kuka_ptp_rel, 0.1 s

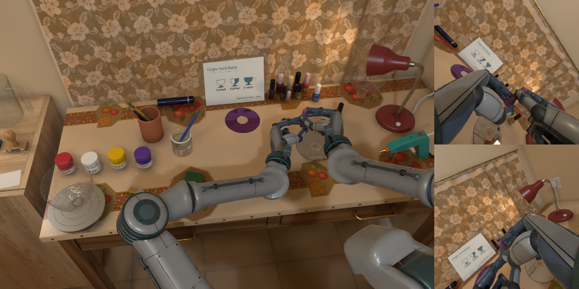R joints 170 1 23 119 31 40 28, 614 -34 947, 72 60 -34, 66 -75 9, 9, tips 15 35 122, 23 59 122, 6 58 123, -8 29 63, -17 31 56. L joints 119 40 60 118 -14 58 8, 615 -23 910, 53 -85 -2, -85 -53 3, 13, tips 15 -33 122, 24 -60 122, 7 -62 122, -9 -30 74, -17 -31 65. Torso joints 543. Camera -84 227 1654, 65 -1 -76, -4 -100 -2

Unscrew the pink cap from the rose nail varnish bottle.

R: GRIP(0.0)
L: GRIP(0.0)
L: SET_index({index_x -0.1, index_y 0.2, index_z -1.0})
L: SET_middle({middle_x -0.1, middle_y 1.0, middle_z 0.0})
L: SET_ring({ring_x 0.1, ring_y 0.5, ring_z -1.6})
L: SET_little({little_x 0.1, little_y 0.3, little_z -1.0})
